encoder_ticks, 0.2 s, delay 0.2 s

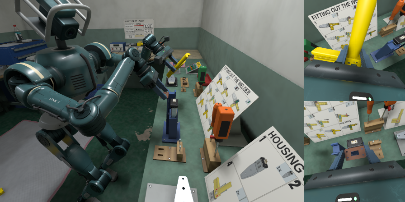R joints 81 14 -66 105 -134 100 66, 514 13 242, 64 11 -76, 17 -99 0, 61. L joints 59 55 -32 122 -125 87 17, 524 250 288, 77 -14 -62, -38 -89 -27, 37. Torso joints 306. Base. Camera 651 -580 552, -27 82 -50, 95 30 -3
2969,2207,1299,3243,525,3190,2802,61,2723,2669,1684,3437,626,3036,2245,37,306,0,0,2048

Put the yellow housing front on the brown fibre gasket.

2969,2204,1300,3220,527,3176,2789,55,2722,2671,1684,3437,627,3035,2244,26,306,0,0,2048
